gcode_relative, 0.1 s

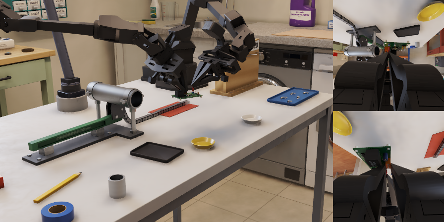R 448 57 126, 17 62 -77, -96 26 0, 7. L 461 87 137, -24 -84 -48, 96 -28 2, 0. Camera 1240 -815 422, -67 68 -29, 72 70 -3

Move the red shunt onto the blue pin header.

T1 G91 G1 X0.2 Y0.1 Z0.4 A0.0 B0.0 C0.0 S2.9
T2 G91 G1 X0.2 Y-0.1 Z-1.7 A0.0 B0.0 C0.0 S0.0
